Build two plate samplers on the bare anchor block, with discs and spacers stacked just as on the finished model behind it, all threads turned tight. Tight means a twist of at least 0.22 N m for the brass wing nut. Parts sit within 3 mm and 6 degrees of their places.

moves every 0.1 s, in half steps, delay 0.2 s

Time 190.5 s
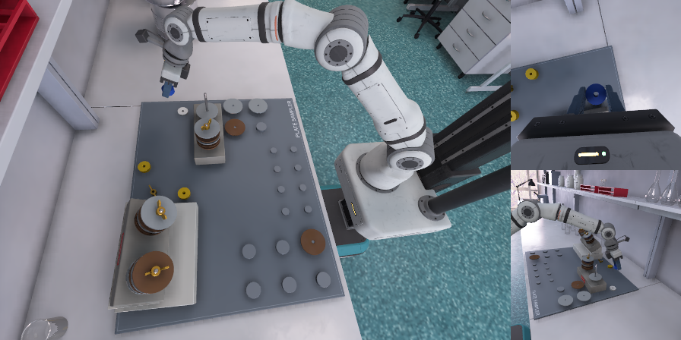C563 R450641390462593501502500600036e559566362

R598480484
R580494487
R554498490
R525502494
R508502499
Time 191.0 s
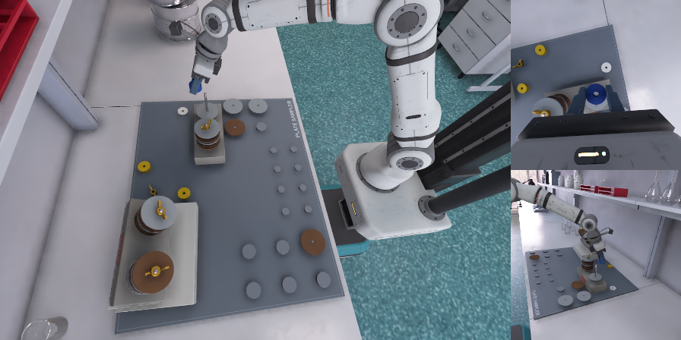C563 R471635386462593501502500600036e577550358

hold
hold
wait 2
R507502498
R515504497
R520506498
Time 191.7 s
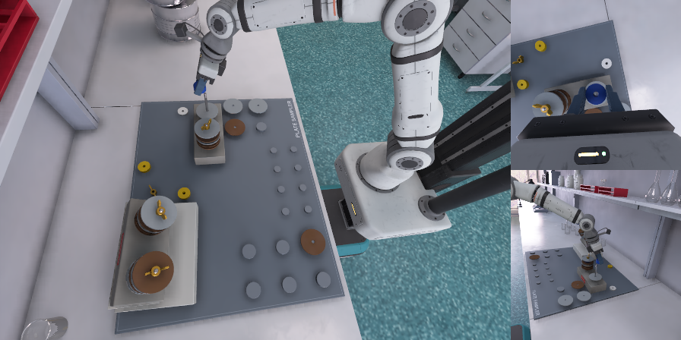C563 R472635386463593501502500600036e578549358

R517508498
R508512499
R503514500
R500518500
R500524500
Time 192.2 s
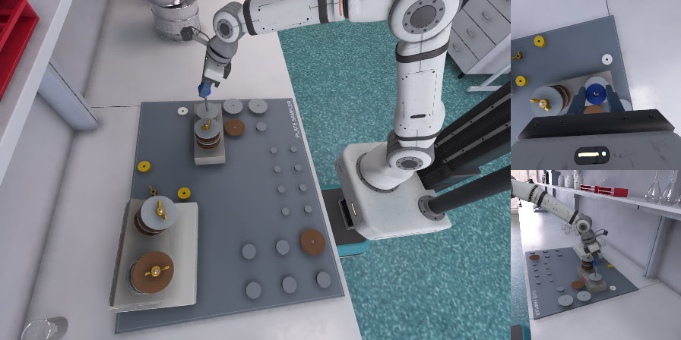C563 R476637386463593501502500600036e580548357

R500542500
R500558500
R500568500
R500568500
R500554500
